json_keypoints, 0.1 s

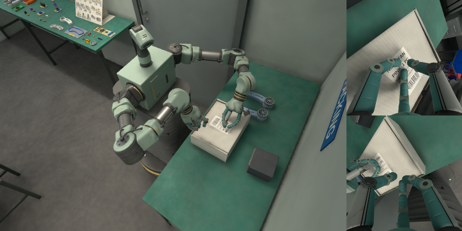R 399 -89 183, 26 23 -94, -89 -33 -33, 9, tips 0 -27 147, 7 -1 145, -5 -2 146. L 498 29 110, -3 -65 -76, -9 -76 65, 16, tips 0 16 147, 14 -8 147, -14 -8 146. Base. Camera 688 -555 1038, -41 42 -81, 81 58 -10
{"right": {"points": [367.9, -116.6, 295.9, 412.0, -84.2, 188.1, 386.1, -93.9, 178.6], "thumb": [0.0, -26.6, 146.8], "index": [6.5, -0.6, 145.0], "middle": [-4.5, -1.6, 145.7]}, "left": {"points": [501.5, 107.0, 201.2, 496.5, 15.5, 121.5, 499.8, 43.1, 98.0], "thumb": [0.0, 16.2, 146.6], "index": [14.4, -7.9, 146.7], "middle": [-13.7, -8.4, 146.1]}, "base": [0.0, 0.0, 0.000]}

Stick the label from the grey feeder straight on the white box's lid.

{"right": {"points": [401.0, -182.4, 304.2, 431.0, -135.9, 196.6, 405.3, -149.7, 187.8], "thumb": [0.0, -26.1, 147.0], "index": [-4.1, -2.6, 139.5], "middle": [7.8, -4.1, 138.6]}, "left": {"points": [501.7, 106.6, 196.4, 495.7, 10.7, 120.6, 500.2, 47.8, 89.0], "thumb": [0.0, 16.1, 147.0], "index": [19.4, -13.9, 149.7], "middle": [-19.8, -17.3, 149.4]}, "base": [-0.1, 0.1, 0.000]}
